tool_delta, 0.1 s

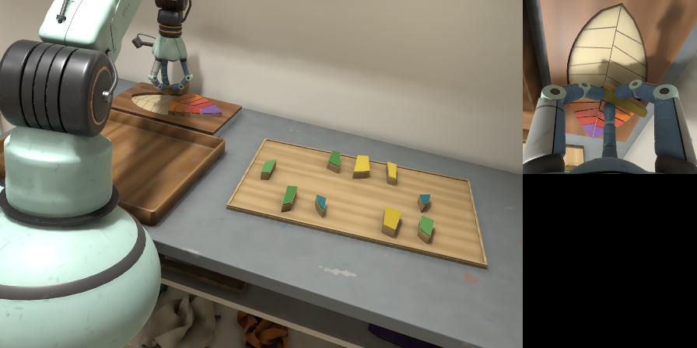R -207 532 1305, -3 100 -3, 61 4 79, 19, tips 0 -17 132, 16 8 133, -15 8 133. Base. Camera 600, 5 51 86, 100 -10 0

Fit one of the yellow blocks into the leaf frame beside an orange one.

R498503505499503493485t500501499i492498496m508500496 B500500500
